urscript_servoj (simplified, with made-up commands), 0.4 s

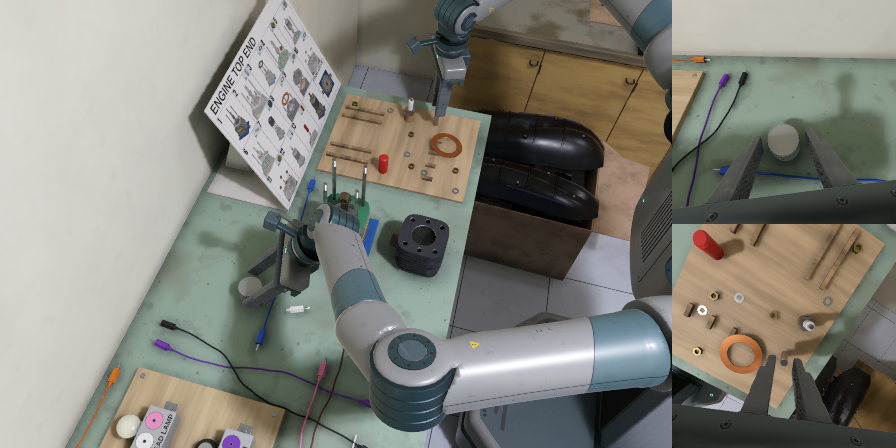R joints 94 62 -99 114 -91 85 29, 538 -358 889, 0 0 -100, 39 -92 0, 24. L joints 93 31 -111 93 -128 66 -89, 789 206 864, 59 15 -80, 24 -97 0, 62. Torso joints 657. Base. Camera 466 737 1924, 16 -55 -82, -96 -29 0
right: servoj([1.6385, 1.0759, -1.7201, 1.9866, -1.5817, 1.4757, 0.5108])
right: rq_move(207)
left: servoj([1.6305, 0.5398, -1.9362, 1.6295, -2.2361, 1.1530, -1.5521])
left: rq_move(131)
set_torso([0.657])
set_base([0.000, 0.000, 0.0000])

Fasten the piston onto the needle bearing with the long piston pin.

right: servoj([1.6380, 1.0750, -1.7197, 1.9858, -1.5809, 1.4759, 0.5099])
left: servoj([1.6634, 0.5182, -1.9201, 1.5020, -1.9655, 1.1325, -1.8629])
set_base([0.000, 0.000, -0.0003])
